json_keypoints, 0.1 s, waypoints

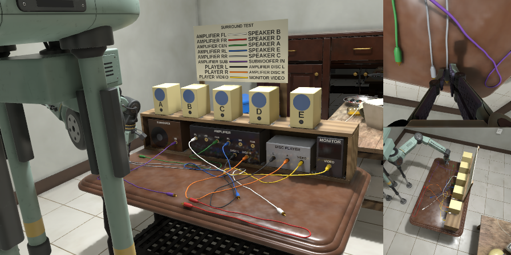R 721 342 30, -4 21 -98, -98 -21 0, 10. Base. Camera -380 -588 562, 85 45 -28, 45 -89 -8
{"arm": {"points": [726.4, 316.7, 147.1, 736.3, 345.2, 30.0, 706.5, 338.9, 29.9]}, "base": [0.0, 0.0, 0.000]}

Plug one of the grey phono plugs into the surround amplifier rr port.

{"arm": {"points": [726.8, 287.7, 229.9, 734.2, 314.5, 112.8, 714.3, 312.7, 112.8]}, "base": [0.3, 0.5, 0.000]}
